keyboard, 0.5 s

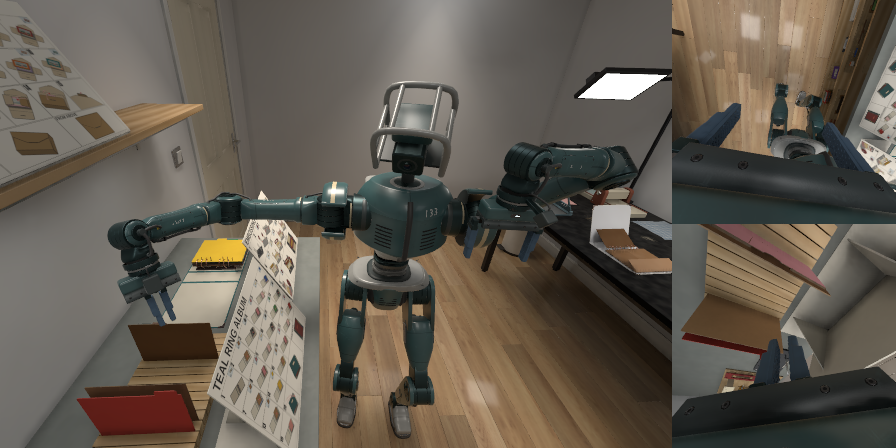R -387 547 504, 27 93 -26, 73 -2 68, 13. L 359 380 546, 0 100 0, -100 0 8, 110. Base. Camera 1649, 1 50 87, 100 -2 0

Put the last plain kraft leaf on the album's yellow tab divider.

B 24 8 3.0
